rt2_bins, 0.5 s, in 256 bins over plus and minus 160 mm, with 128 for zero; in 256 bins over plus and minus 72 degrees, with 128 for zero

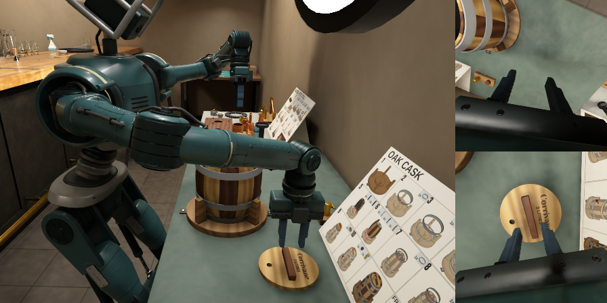R 546 -250 82, 0 1 -100, 99 12 0, 34. L 372 216 290, 4 -17 -99, -26 95 -17, 52. Base. Camera 458 -870 531, -10 93 -36, 99 12 4

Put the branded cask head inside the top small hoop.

0 128 128 88 128 128 128 176 128 128 128 128 128 128 134 128 128 128
